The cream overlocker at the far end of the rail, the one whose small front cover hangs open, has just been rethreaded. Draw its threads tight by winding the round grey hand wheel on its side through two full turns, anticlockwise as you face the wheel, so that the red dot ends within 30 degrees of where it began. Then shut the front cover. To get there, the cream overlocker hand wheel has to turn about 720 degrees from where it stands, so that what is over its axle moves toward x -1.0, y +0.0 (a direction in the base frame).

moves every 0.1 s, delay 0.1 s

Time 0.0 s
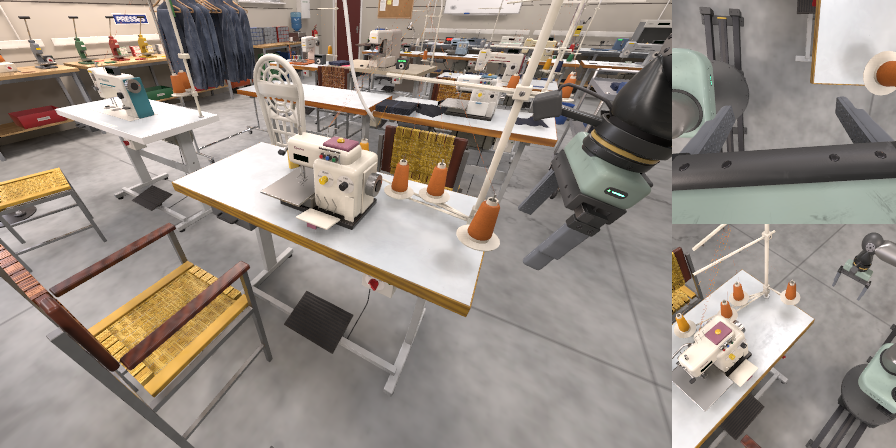C537 R568561324481597515541494591110e548522232

hold
B500503500
B500512500
B500523500
B500535500
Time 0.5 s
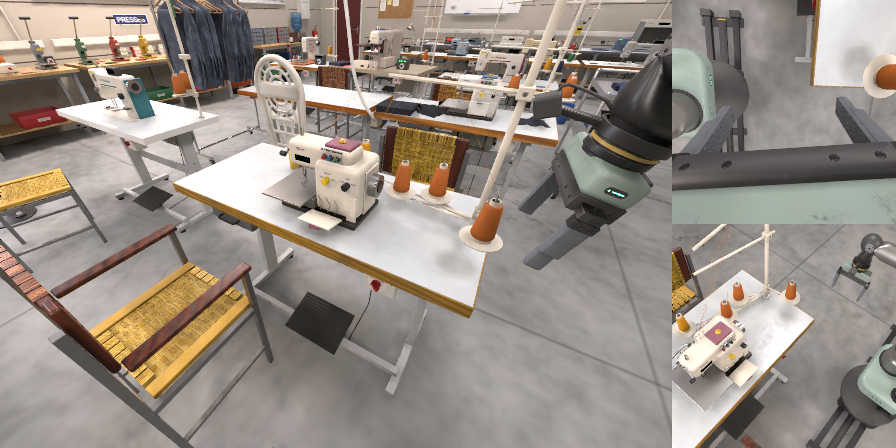C537 R568561324481597515541494591110e549522232

B499545500
B499553500
B500559500
B500563499
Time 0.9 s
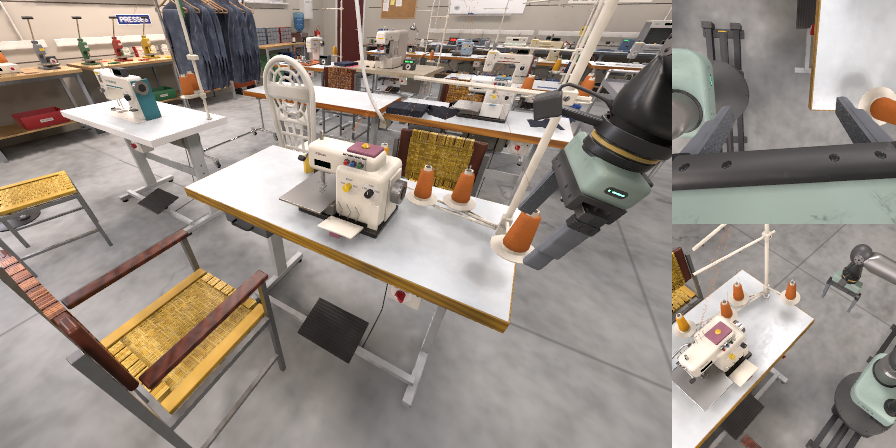C537 R568561324481597515541494591110e550522231

B499564499
B499564500
B499562500
B499558500
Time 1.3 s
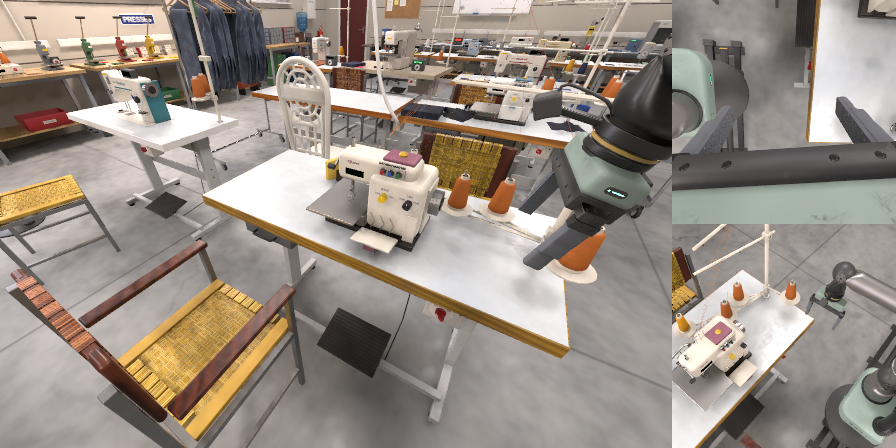C537 R568561324481597515541494591110e551522231

B500551500
B500543500
B499534500
B500523500
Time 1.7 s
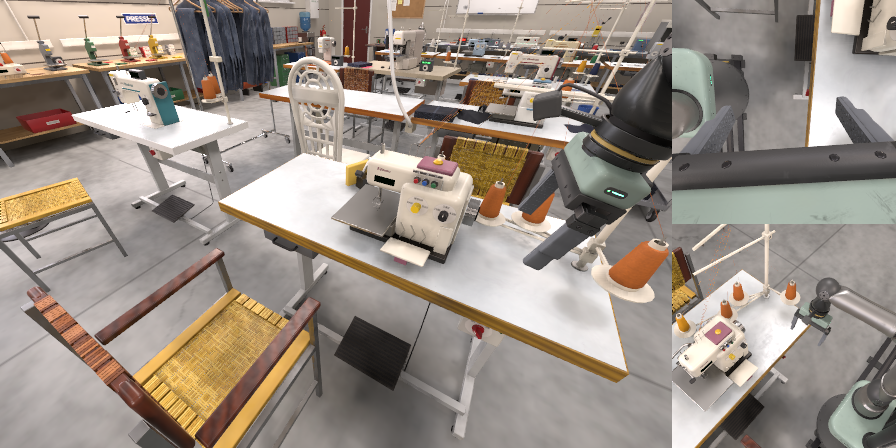C537 R569561324481597515541494591110e549522231

B500511500
hold
hold
hold
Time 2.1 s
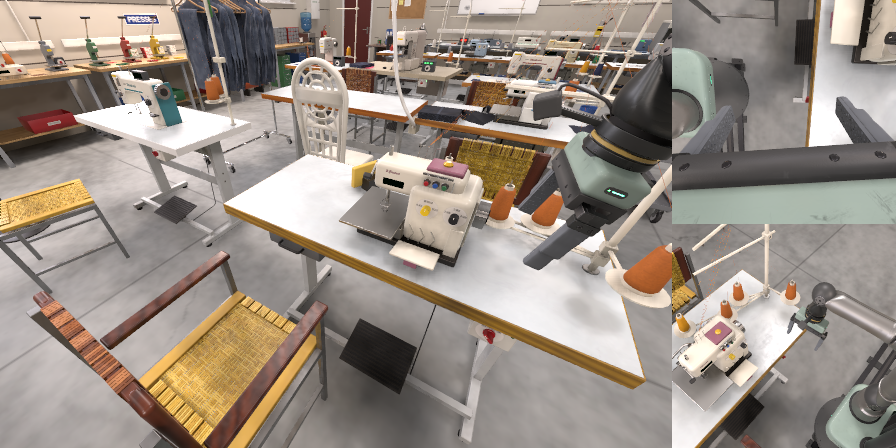C537 R568561324481597515541494591110e547522233

hold
hold
R500501501
R503503504499502502500
R506507509498505506500
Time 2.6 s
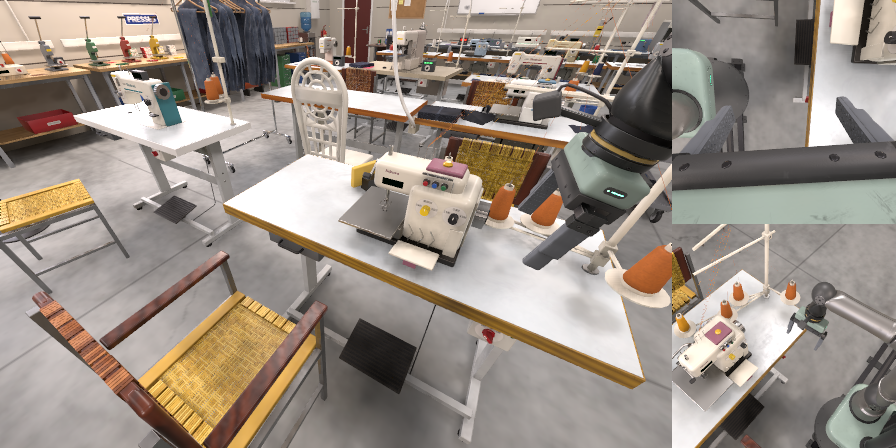C537 R569561324480597515542494591110e548522233

R512514518497510510500
R517520527495514514500
R522525534494518518500
R525527539494521520500
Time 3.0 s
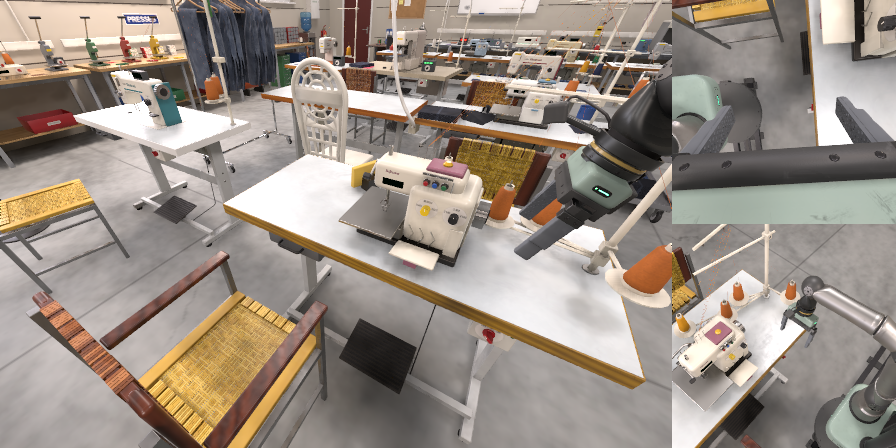C537 R575568334466593514556509582110e552523243

R526527541494523520500
R527528542494524520500
R528527541493525519500
R529527542493525519500
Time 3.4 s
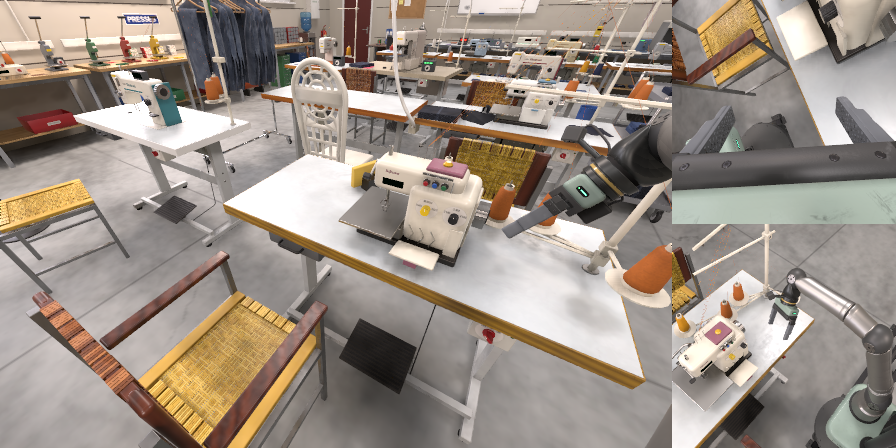C537 R586580352445581521574536556110e563529264

R529526543493525519500
R529525543492525519500
R529524544492524520500
R528524544491523520500
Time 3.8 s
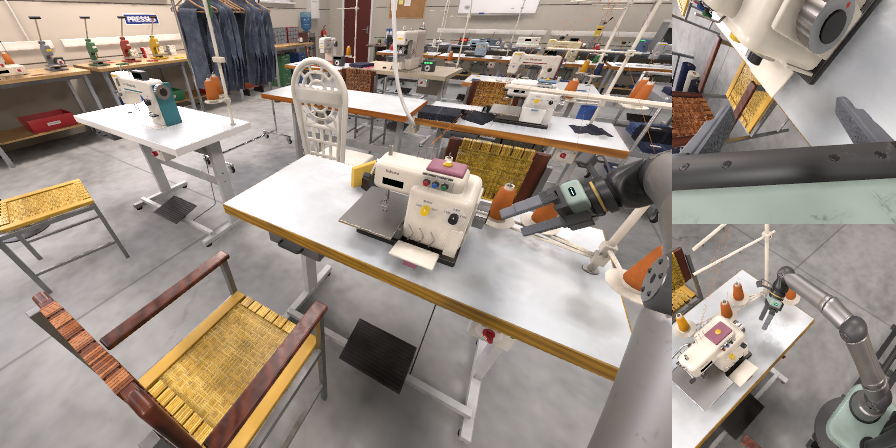C537 R599591370434567534575563521110e577542281

R525522540491519519500
R520519534491515518500
R514514524493510514500
R507508515496506509500
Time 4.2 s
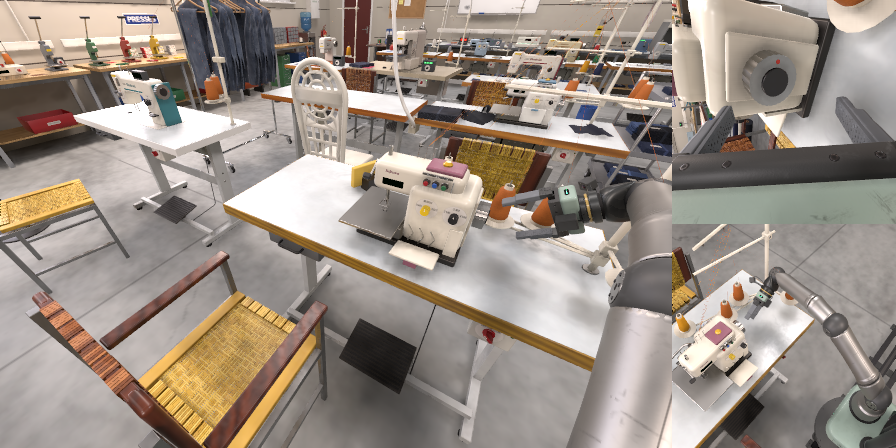C537 R609601386427553543556583493110e590559293

R502502507
hold
R500499500
hold
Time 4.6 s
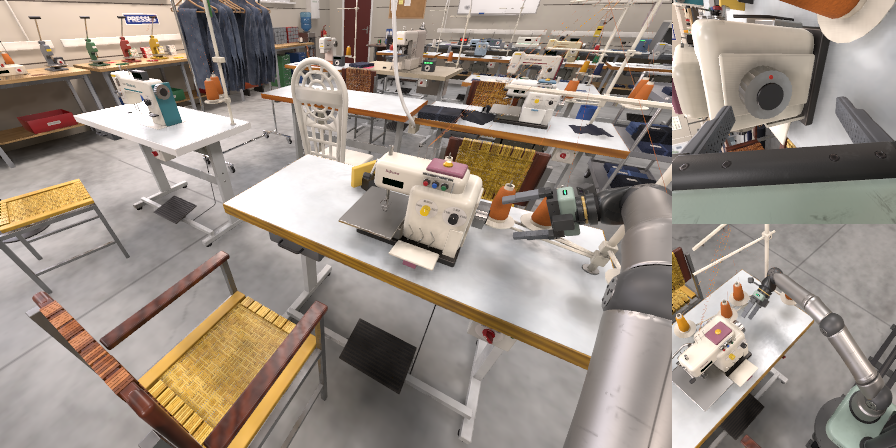C537 R610602389426550545551585489110e593565296

hold
R496501501501500502500
R492502503502500504500
R487503506504500506500
R482504508506500509500
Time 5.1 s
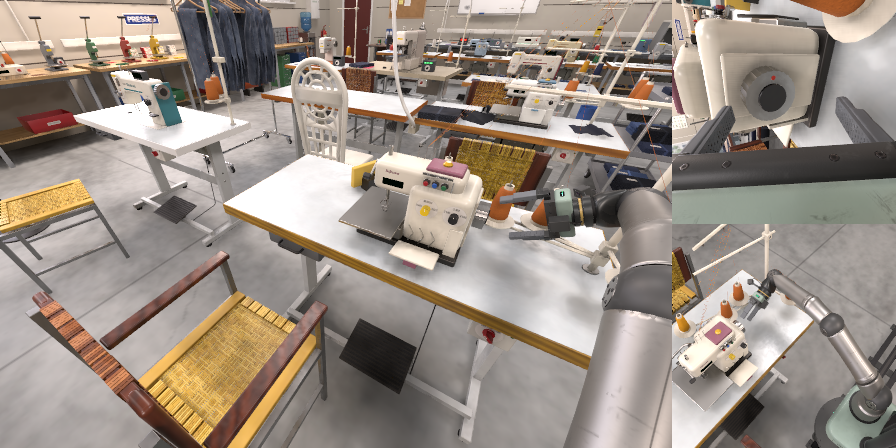C537 R608602390424546546548588491110e593565296

R479505509507500512500
R480504509508500514500
R483503509509500515500
R486502508509500515500
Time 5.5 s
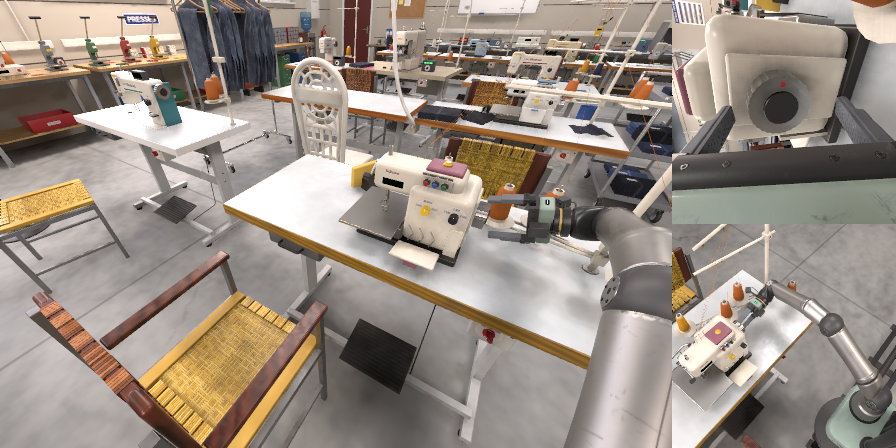C537 R599604394417525550530595502110e593565296

R489500507508500513500
R492498505507500511500
R496498503505500508500
R498498501503500505500
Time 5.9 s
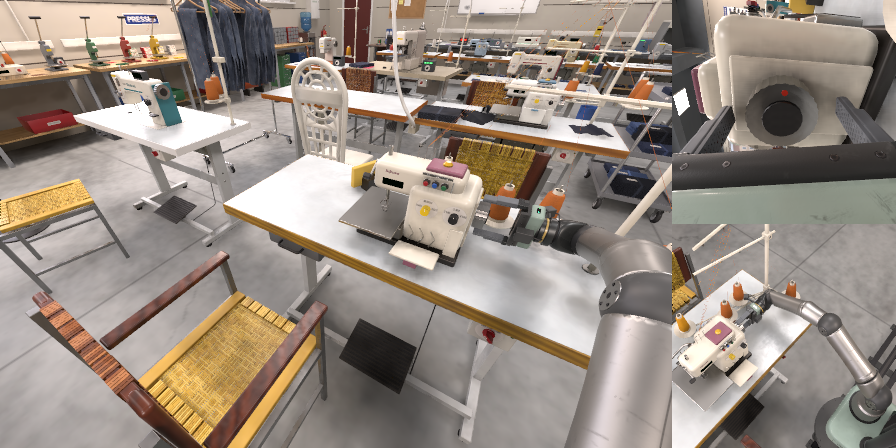C537 R595604397414504551512598513110e596569297

R499499500
hold
R500500500500500500460
R500500500500500500460
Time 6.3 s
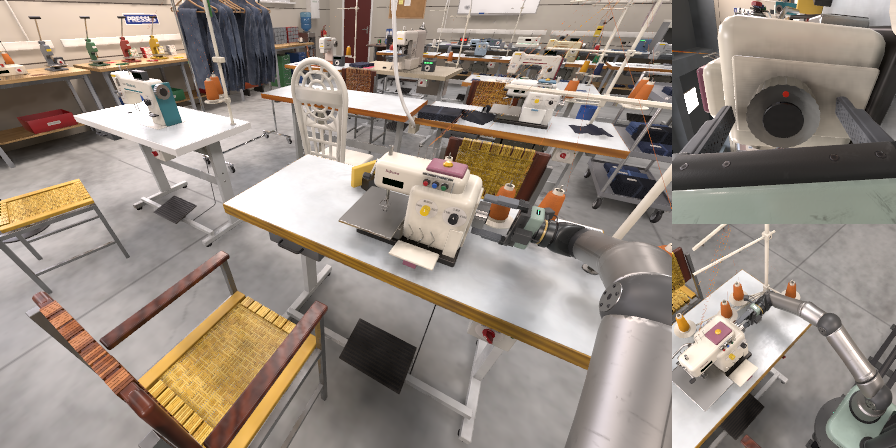C537 R595604397414500551509598515110e597570297

R500500500500500500460
R500501500500500500460
R500501500500500500490
R500501500500500500490
R500501500502500499490
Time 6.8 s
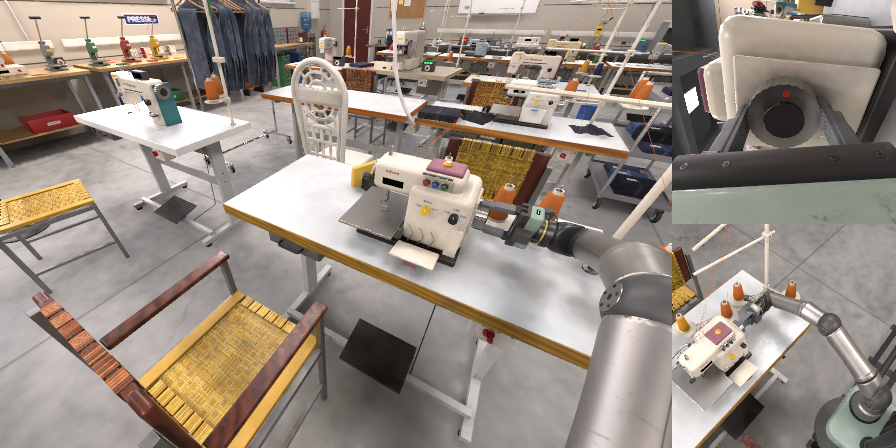C537 R595604397414500551509598515070e597570297

R500501500511500494500e497500502
R500501500522500487500
R500501500533500480500
R500501500542500475500
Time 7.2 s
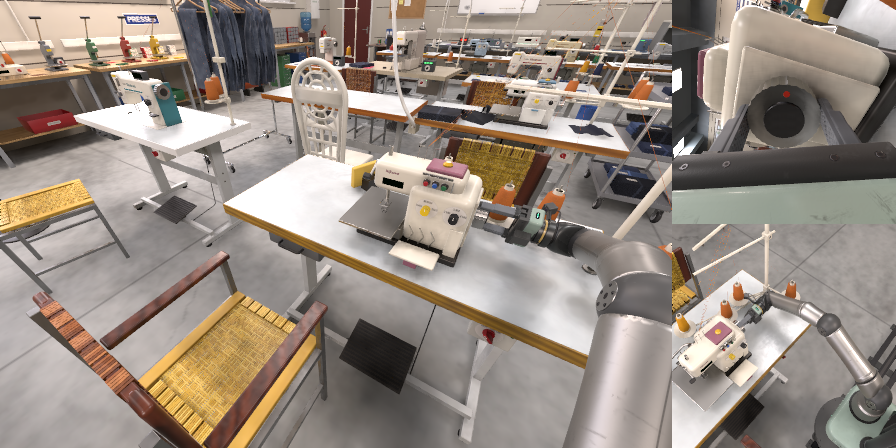C537 R595604397414500551523590537070e596570298

R500501500546500472500
R500501500547500472500
R500501500546500472500e499500500
R501501500546500473500
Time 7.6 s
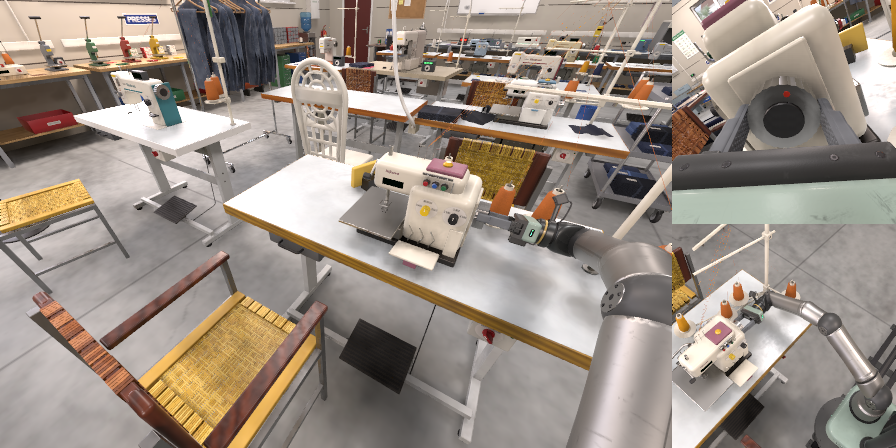C537 R595604397414500552549530582070e597570297

R500501500546500472500
R500501500546500472500
R500501500546500472500
R501501500546500472500e499500501
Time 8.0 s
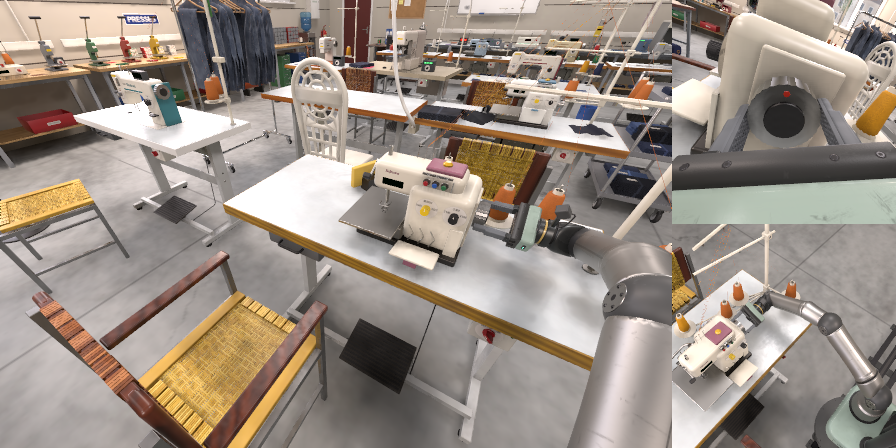C537 R595603397414500552545450574070e598570297

R501501500546500472500
R500501500546500472500
R500501500546500472500
R501501500545500473500
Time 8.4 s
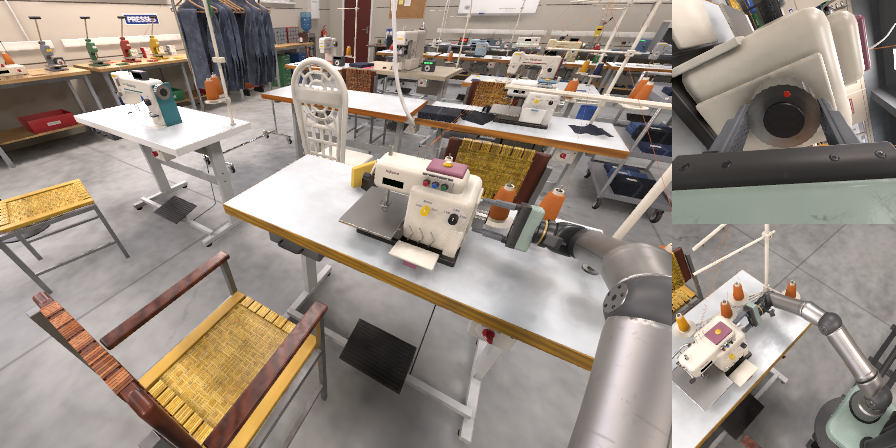C537 R595604397414500552511402518070e598570297

R501501500545500473500
R501501500546500472500e499500500
R501501500546500472500
R500501500545500473500
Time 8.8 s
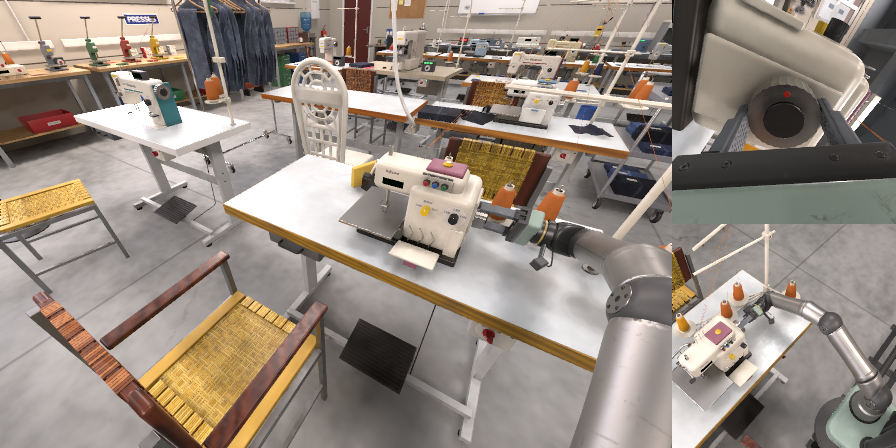C537 R595604397414500552470418451070e598570296

R500501500537500477500
R501501500528500483500
R501501500515500491500
hold
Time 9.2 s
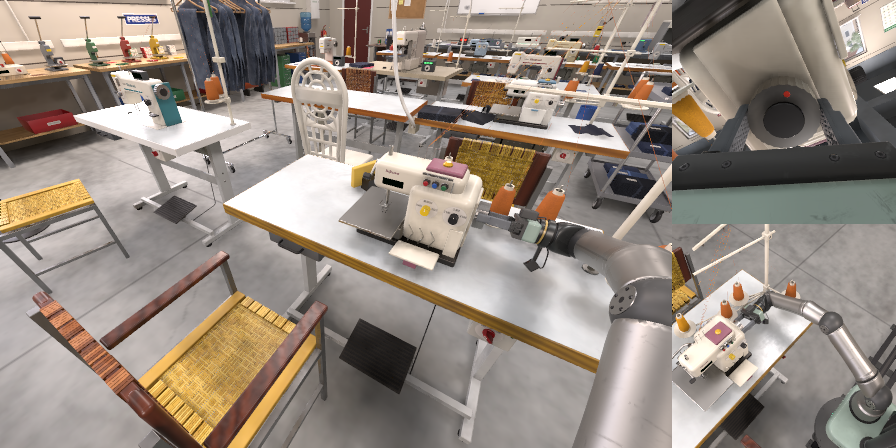C537 R595604397414500552452464420070e599570296

hold
R500501500500500500518
hold
hold
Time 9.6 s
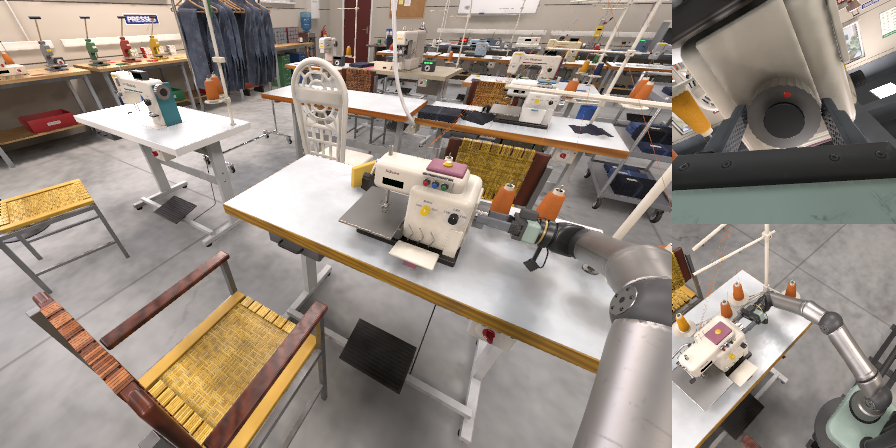C537 R595604397414500552451466419088e599570296

hold
R500499500498500501500
R500499500489500507500
R500500500478500514500
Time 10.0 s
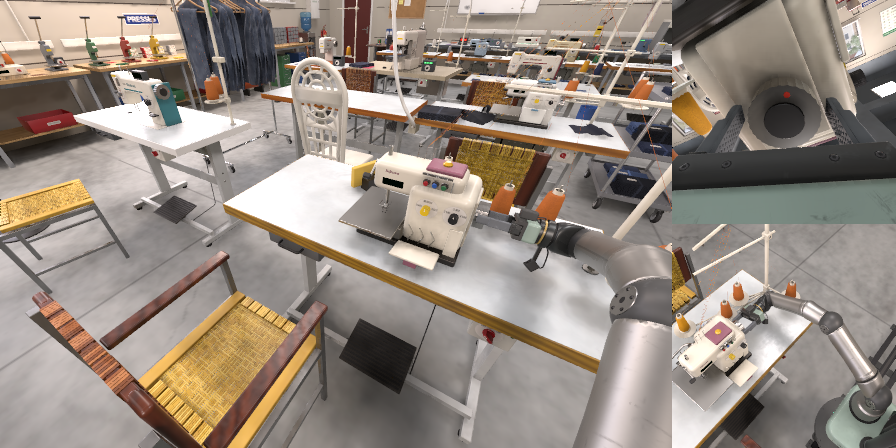C537 R595604397414500552452462421088e599570296

R500501500466500520500e497500503
R500500500458500525500
R500499500455500528500
R501500500453500529500
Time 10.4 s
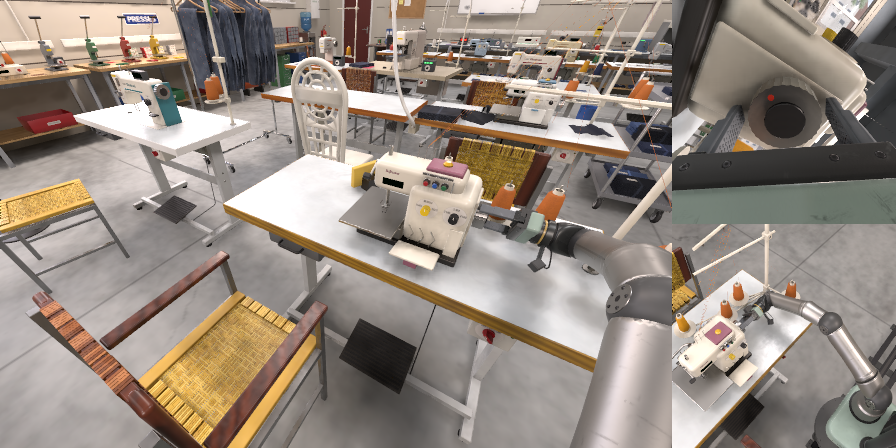C537 R595604397414500552473415455088e598570296

R500500500453500528500
R499500500454500528500e497499502
R500500500454500528500
R500500500454500528500
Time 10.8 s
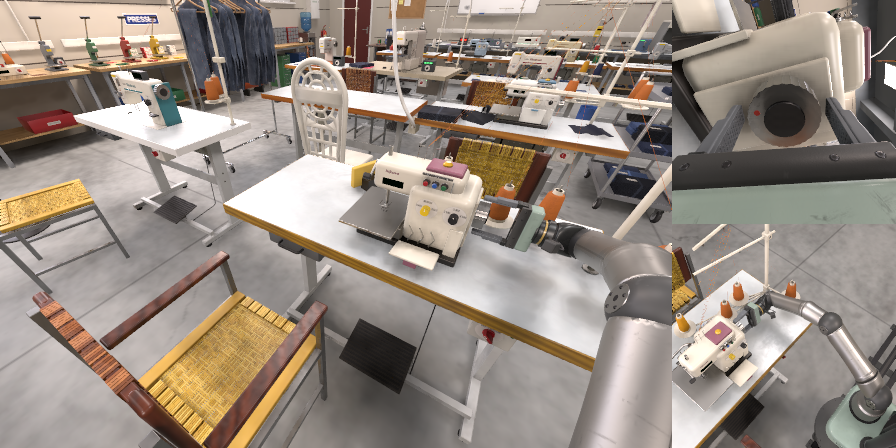C537 R595604397414500552514404524088e598570297

R500500500453500529500
R500500500453500529500
R500501500454500528500e497500502
R500500500454500528500
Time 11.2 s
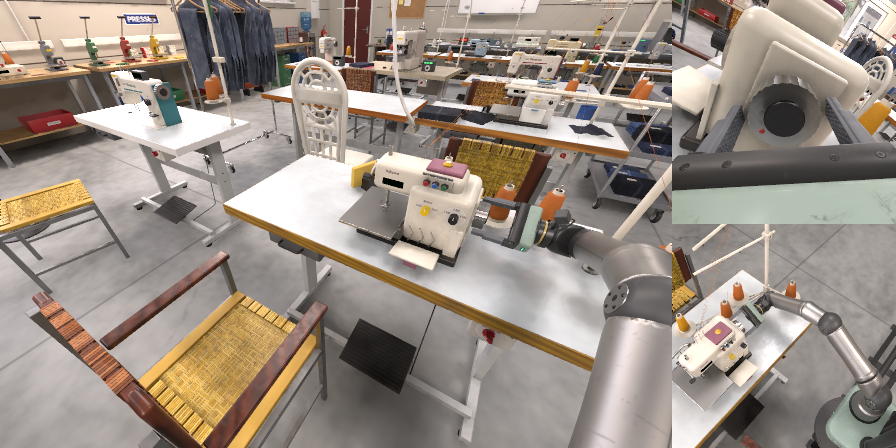C537 R595604397414500552546456577088e598570297

R500500501454500528500
R501500500454500528500
R500500500453500528500
R500500500453500528500
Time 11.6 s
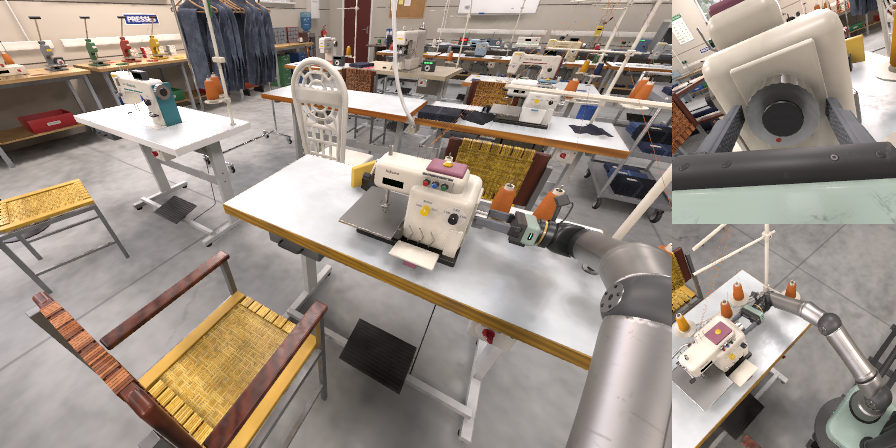C537 R595604397414500551548536580088e597571297

R500500500454500528500e496499502
R500500500455500527500
R499500500462500523500
R500500500472500517500
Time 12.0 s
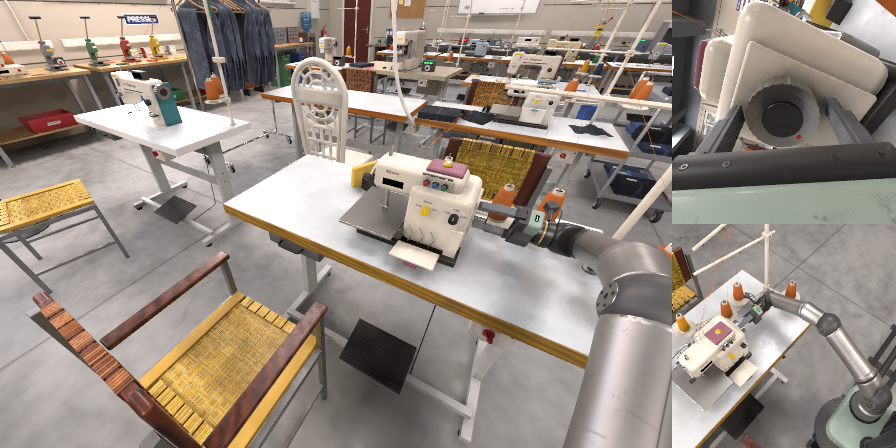C537 R595604397414500551520592533088e597571298

R500500500485500509500
R500500500
hold
R500500500500500500460
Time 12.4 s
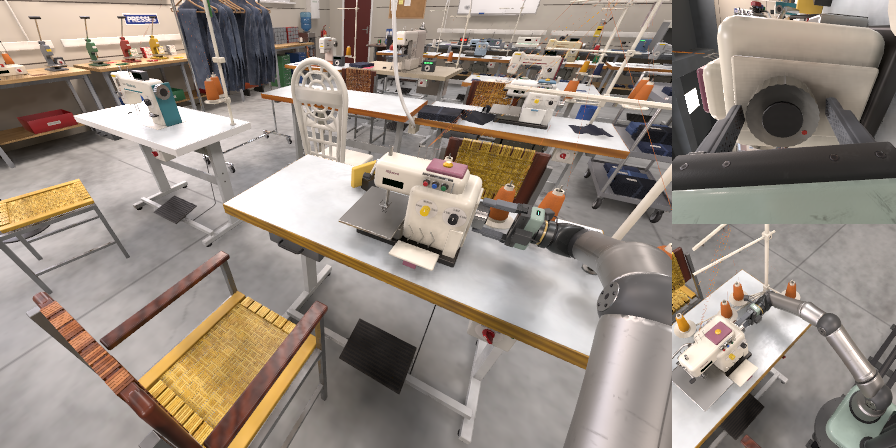C537 R595604397414500551509599515088e597571298

R500500500500500500460
R500500500500500500460
R500501500500500500490
R500501500502500499490
R500501500511500493490
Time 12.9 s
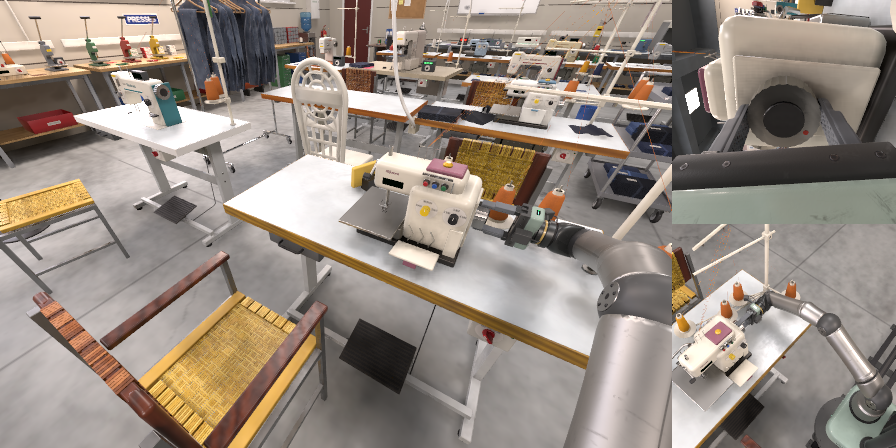C537 R595604397414500551509599515071e597571298

R500501500522500486500
R500501500533500480500
R500501500542500475500e499501500
R500501500545500472500
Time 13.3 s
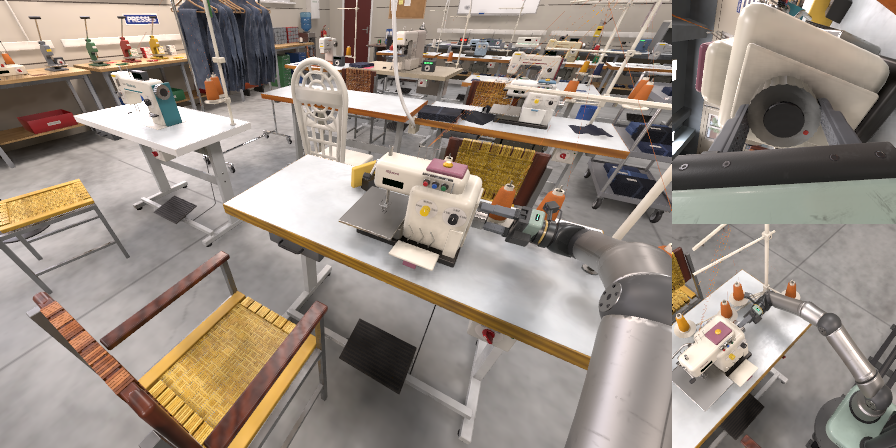C537 R595604397414500551527586545071e597571297

R500501500546500472500
R500501500546500472500
R500501500546501472500
R500501500546500472500e499500501
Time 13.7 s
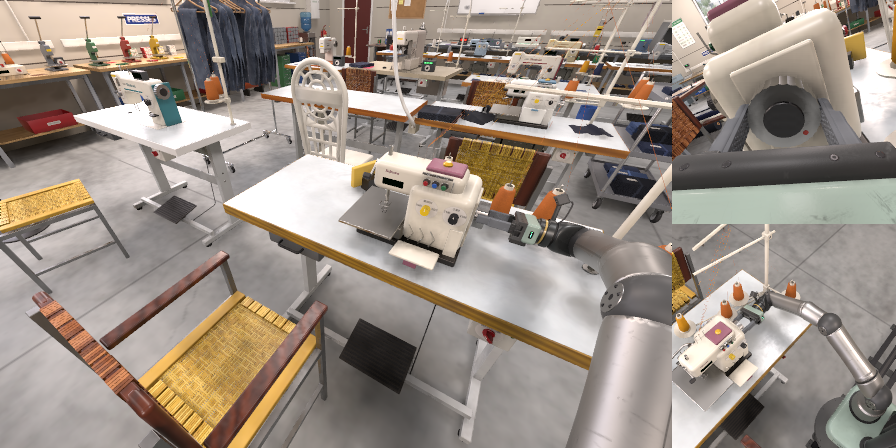C537 R595603397414500551550520584071e597570297

R500501500546500472500
R500501500546500472500
R500501500546500473500
R500501500546500472500
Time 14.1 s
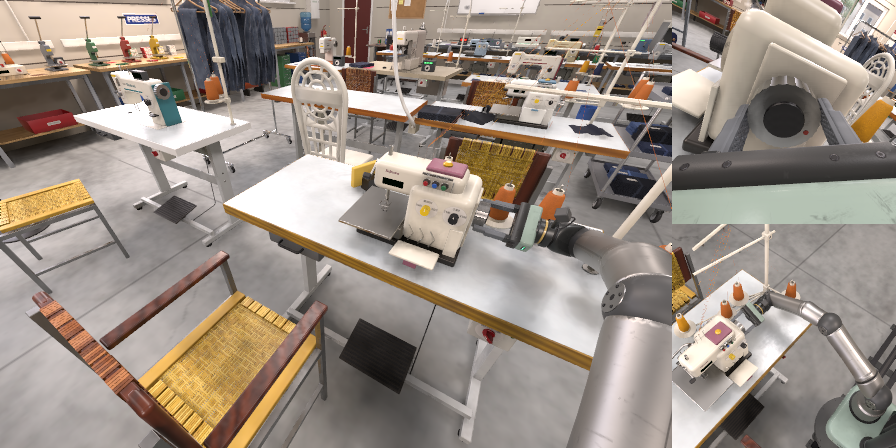C537 R595603397414500551541441569071e598570297

R500501500546500472500e499500501
R500501500546500472500
R500501500546500472500
R500501500546500472500
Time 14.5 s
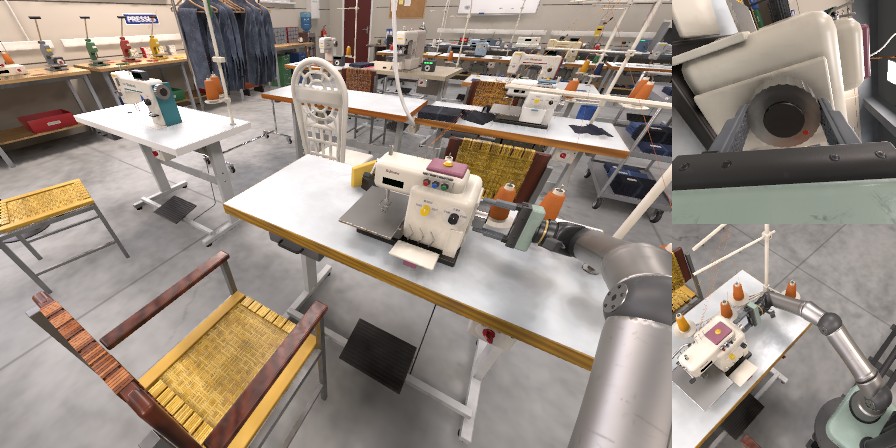C537 R595603397414500552505401510071e598570297

R500501500546500472500
R500501500546500473500e500501501
R500501500544500473500
R500501500537500478500
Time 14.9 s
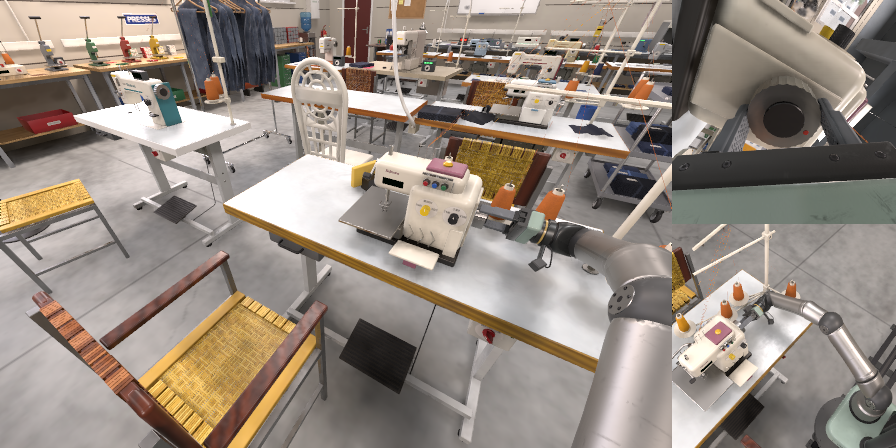C537 R595603397414500552466425444071e598570296

R500501500528500483500
R500501500515500491500
R500501500505500497500
hold
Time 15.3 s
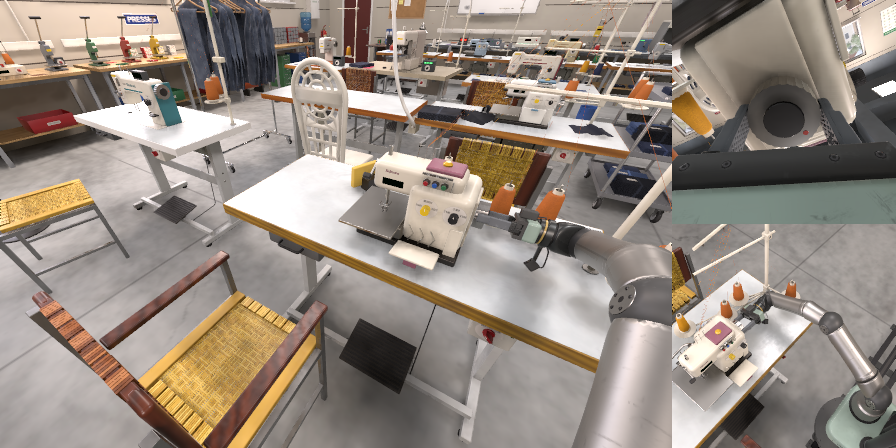C537 R595604397414500552451465420071e599570296

hold
R500501500499500501517
hold
hold
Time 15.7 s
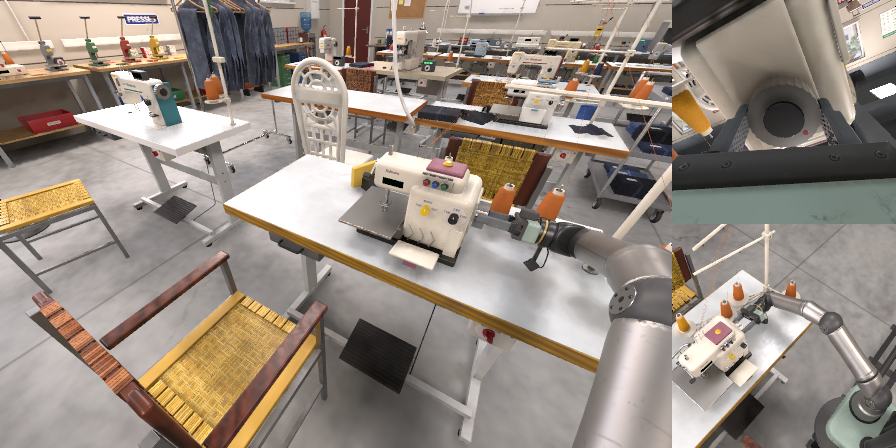C537 R595604397414500552451466419076e599570296

hold
R500499500498500501500
R500500500489500506500
R500500500478500513500
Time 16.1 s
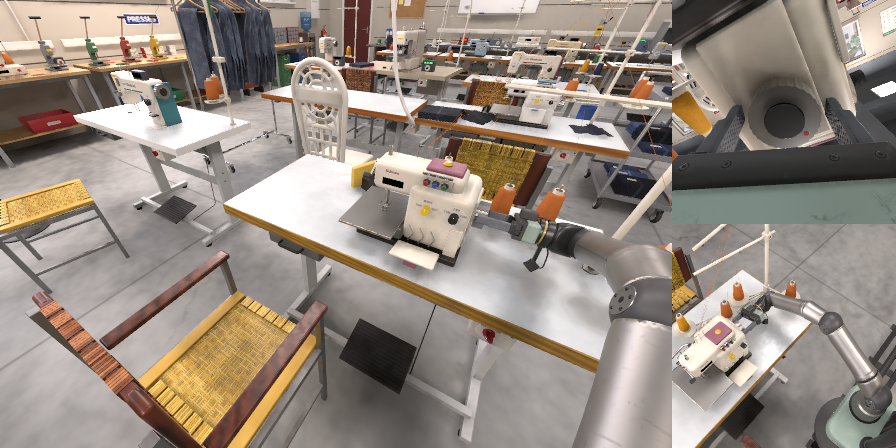C537 R595604397414500552452464420088e599570296

R500500500467500521500
R500500500458500526500e497500503
R500500500454500528500
R500499500454500528500
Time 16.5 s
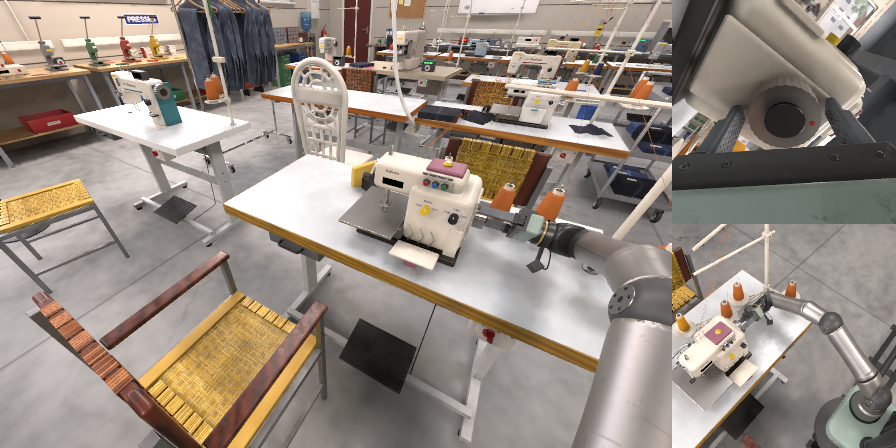C537 R595604397414500552469420448088e598570296

R500500500454500528500
R500500500454500528500
R500500500454500528500
R500500500453500529500e497501503
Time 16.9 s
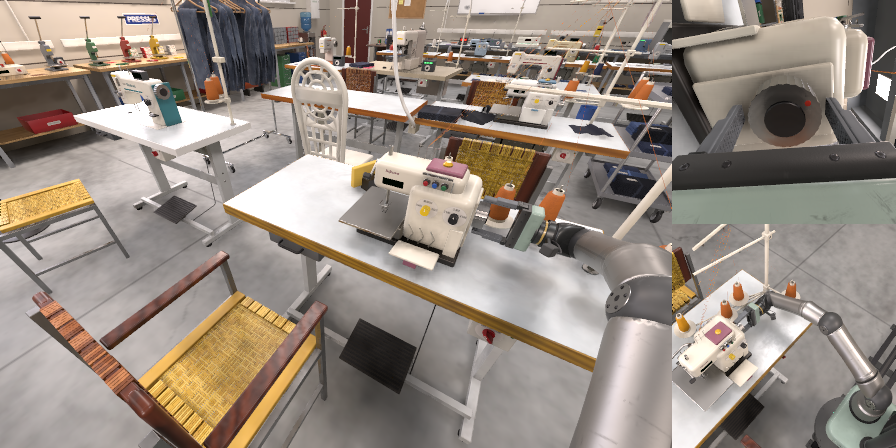C537 R595604397415500552509401515088e598570296

R500500500454500528500
R499500501454500528500
R501500500454500528500
R500501500454500528500
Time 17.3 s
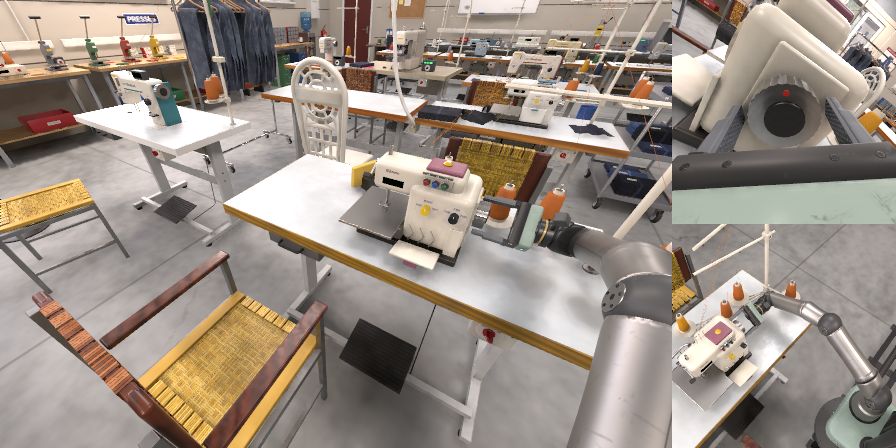C537 R595603397414500552543446572088e597570297

R500500500454500529500
R500500500453500529500e497499502
R501500500453500528500
R500500500454500528500
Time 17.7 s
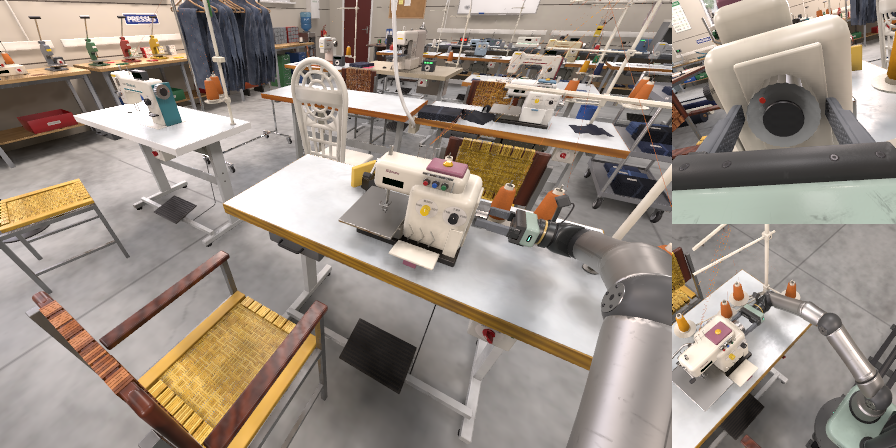C537 R595604397414500552550526583088e597570297

R500500500454500528500
R500500500455500527500
R500500500463500522500
R500500500472500517500
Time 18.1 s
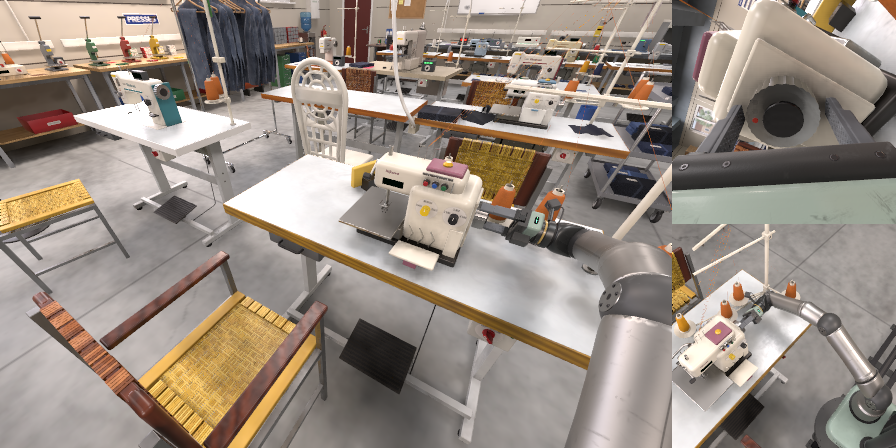C537 R595604397414500552524588540088e597570297

R500500500485500509500
R500500500495500503500
hold
R500500500500500500460
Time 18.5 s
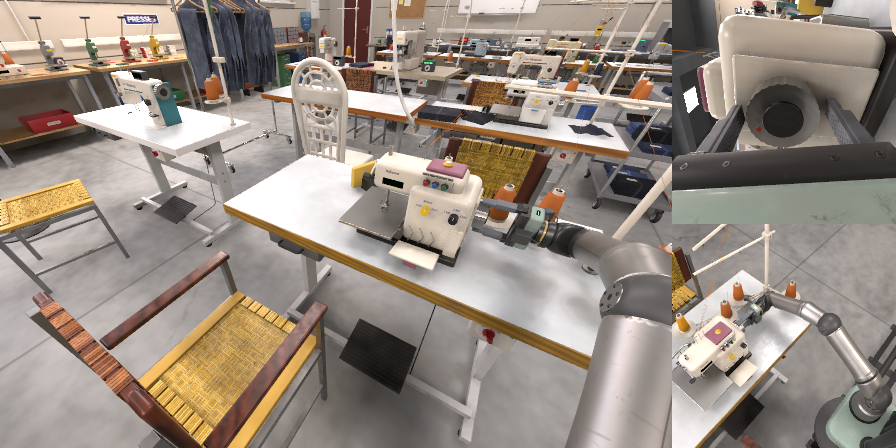C537 R595604397414500552509598515088e597570297

R500500500501500500460
R500501500500500499460
R500501500500500500490
R500501500502500499490
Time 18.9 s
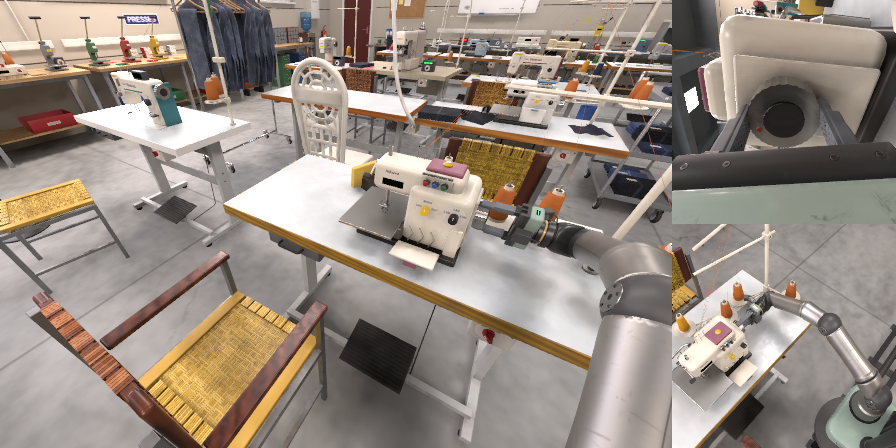C537 R595604397414500552509598516068e597570297

R500501500511500493490e497500502
R500501500522500487500
R500501500533500480500
R500501500542500474500
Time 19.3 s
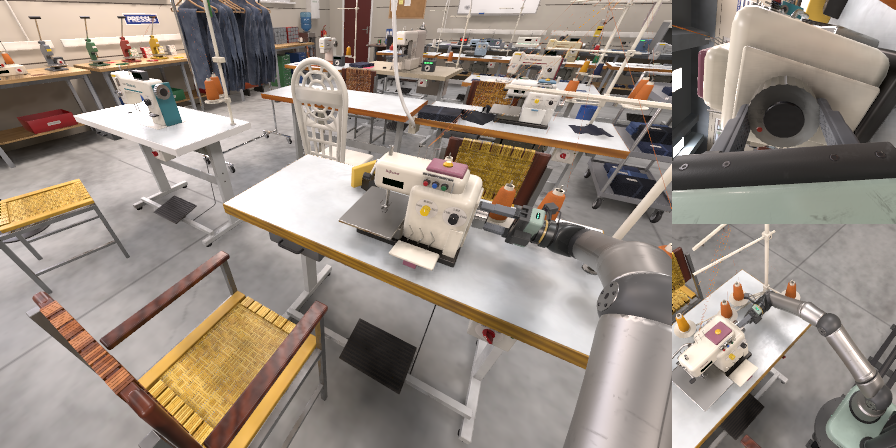C537 R595604397414500552523590538068e597570298

R500501500546500472500
R500501500546500472500e499500500
R500501500546500472500
R500501500546500472500
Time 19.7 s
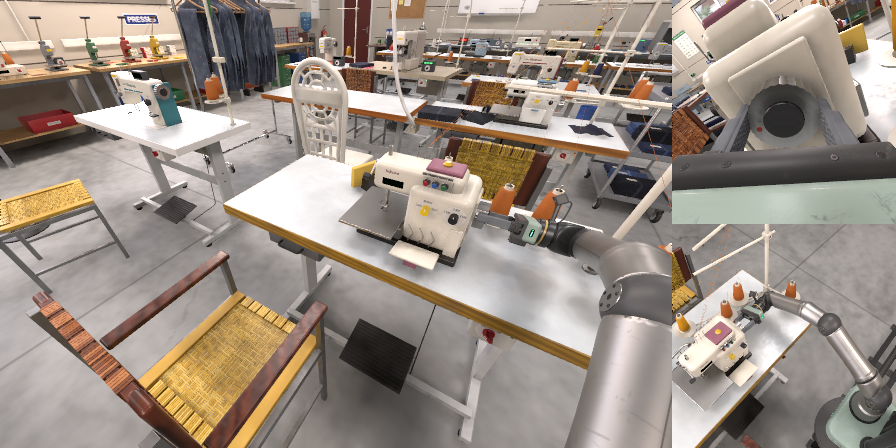C537 R595604397414500551549529582068e597570297

R500501500546501472500
R500501500545501473500
R500501500545500472500e499500501
R500501500546500472500
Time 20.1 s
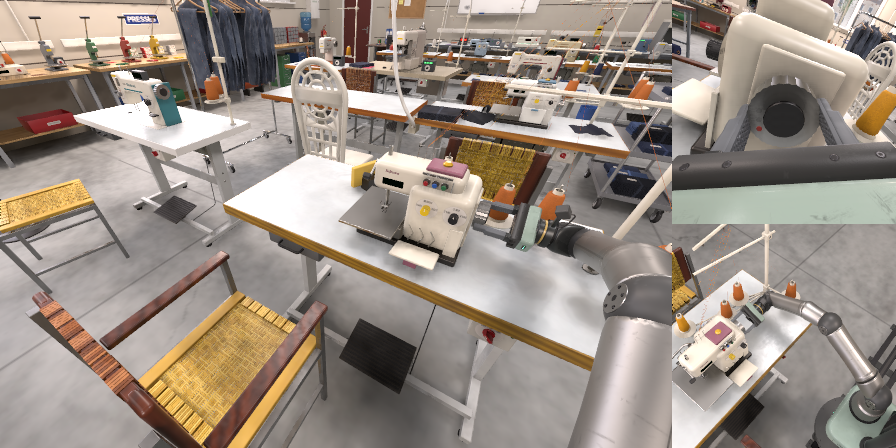C537 R595604397414500552545450574068e598570297

R500501500546500472500
R500501500546500472500
R500501500546500472500
R500501499546500472500e499499500
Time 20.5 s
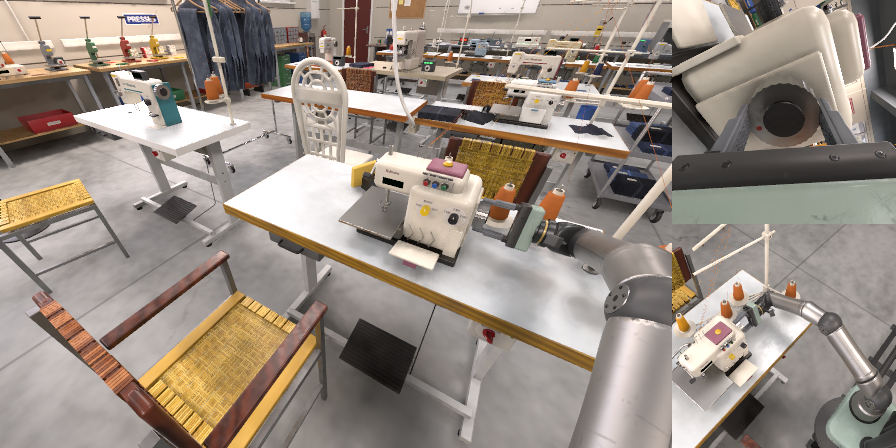C537 R595604397414500552511402518068e598571297

R500501499546500472500
R500501499546500472500
R500501500546500472500
R500501500544500473500
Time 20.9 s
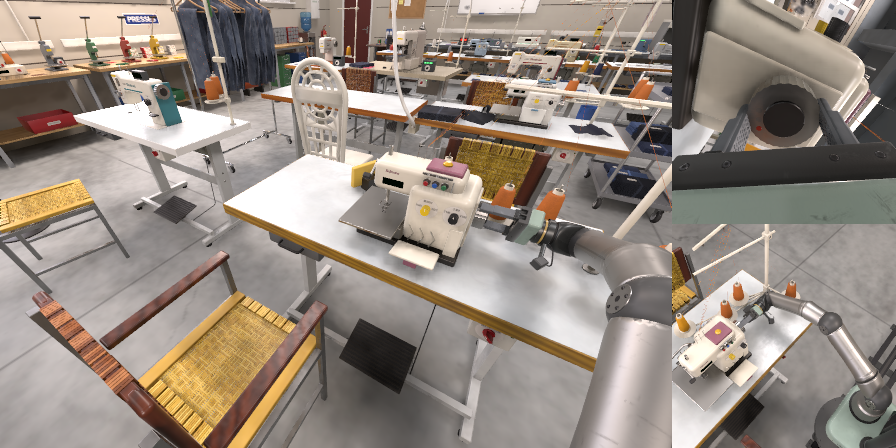C537 R595603397414500552470418450068e598571296

R500501500537500478500e499499500
R500502500528500483500
R500502500515500491500
hold
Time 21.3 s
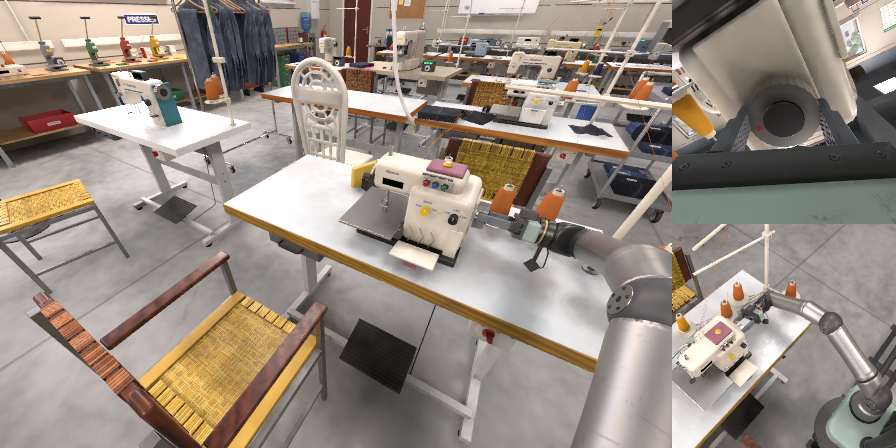C537 R595604397414500552452465420068e599571296

R500502500500500500500
hold
R500502500500500500540
R500502500500500500540
R500501500500500500534
